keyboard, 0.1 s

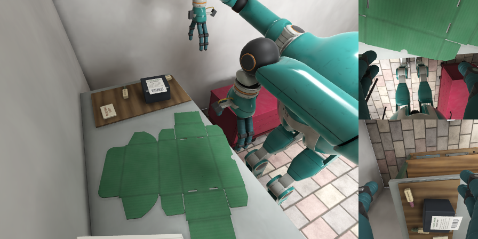R 83 320 859, 0 100 0, 38 0 -92, 119, tips 0 -69 146, 12 67 147, -12 67 147. L 153 389 364, -2 99 11, -34 -11 94, 118, tips 0 68 146, 12 -67 147, -12 -67 147. Base. Camera 530, 0 70 72, 100 0 0

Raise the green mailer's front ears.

R> x16 thumb 0 3 -1 index 0 -4 -1 middle 0 -4 -1 L> d2 f5 s22 i4 e2 j1 x17 thumb 0 -2 0 index 0 6 1 middle 0 6 1
